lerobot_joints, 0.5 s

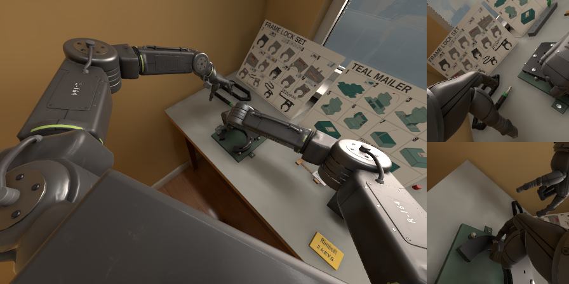R joints 69 1 -95 74 42 -53 44, 532 147 819, 6 -6 -100, 74 67 0, 0, tips 15 29 91, 16 48 92, 6 36 57, -8 35 51, -18 34 46. L joints 91 44 -110 75 107 -35 -17, 633 221 892, 0 0 -100, -76 65 0, 81, tips 13 11 103, 20 -89 104, 6 -90 105, -9 -33 55, -18 -33 50. Torso joints 712. Base. Camera 118 30 1368, 49 22 -84, 40 -91 0
{"right_j1.pos": 68.9, "right_j2.pos": 0.9, "right_j3.pos": -94.7, "right_j4.pos": 73.6, "right_j5.pos": 41.7, "right_j6.pos": -52.9, "right_j7.pos": 44.1, "right_grip.pos": 1, "right_thumb_x.pos": 14.7, "right_thumb_y.pos": 29.0, "right_thumb_z.pos": 91.2, "right_index_x.pos": 15.7, "right_index_y.pos": 47.6, "right_index_z.pos": 91.9, "right_middle_x.pos": 5.6, "right_middle_y.pos": 36.4, "right_middle_z.pos": 57.1, "right_ring_x.pos": -8.5, "right_ring_y.pos": 35.0, "right_ring_z.pos": 50.8, "right_little_x.pos": -18.3, "right_little_y.pos": 33.5, "right_little_z.pos": 45.7, "left_j1.pos": 90.5, "left_j2.pos": 44.0, "left_j3.pos": -110.4, "left_j4.pos": 74.8, "left_j5.pos": 106.7, "left_j6.pos": -34.7, "left_j7.pos": -17.5, "left_grip.pos": 100, "left_thumb_x.pos": 13.1, "left_thumb_y.pos": 10.9, "left_thumb_z.pos": 102.9, "left_index_x.pos": 19.9, "left_index_y.pos": -89.3, "left_index_z.pos": 104.1, "left_middle_x.pos": 5.7, "left_middle_y.pos": -90.0, "left_middle_z.pos": 105.5, "left_ring_x.pos": -8.7, "left_ring_y.pos": -33.4, "left_ring_z.pos": 55.4, "left_little_x.pos": -18.0, "left_little_y.pos": -32.6, "left_little_z.pos": 49.7, "t1.pos": 712.0, "forward.pos": 0.0, "left.pos": 0.0, "turn_left.pos": 0.0}

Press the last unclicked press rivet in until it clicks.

{"right_j1.pos": 68.9, "right_j2.pos": 0.9, "right_j3.pos": -94.7, "right_j4.pos": 73.6, "right_j5.pos": 41.6, "right_j6.pos": -52.9, "right_j7.pos": 44.1, "right_grip.pos": 0, "right_thumb_x.pos": 14.3, "right_thumb_y.pos": 31.4, "right_thumb_z.pos": 89.3, "right_index_x.pos": 16.2, "right_index_y.pos": 44.1, "right_index_z.pos": 90.3, "right_middle_x.pos": 5.6, "right_middle_y.pos": 36.4, "right_middle_z.pos": 57.2, "right_ring_x.pos": -8.5, "right_ring_y.pos": 35.1, "right_ring_z.pos": 51.0, "right_little_x.pos": -18.1, "right_little_y.pos": 33.5, "right_little_z.pos": 45.7, "left_j1.pos": 90.5, "left_j2.pos": 44.0, "left_j3.pos": -110.4, "left_j4.pos": 74.8, "left_j5.pos": 106.7, "left_j6.pos": -34.7, "left_j7.pos": -17.5, "left_grip.pos": 100, "left_thumb_x.pos": 12.2, "left_thumb_y.pos": 11.1, "left_thumb_z.pos": 102.8, "left_index_x.pos": 19.9, "left_index_y.pos": -89.5, "left_index_z.pos": 104.1, "left_middle_x.pos": 5.6, "left_middle_y.pos": -89.8, "left_middle_z.pos": 104.7, "left_ring_x.pos": -8.8, "left_ring_y.pos": -33.3, "left_ring_z.pos": 55.3, "left_little_x.pos": -17.7, "left_little_y.pos": -32.7, "left_little_z.pos": 49.7, "t1.pos": 712.0, "forward.pos": 0.1, "left.pos": 0.1, "turn_left.pos": 0.0}
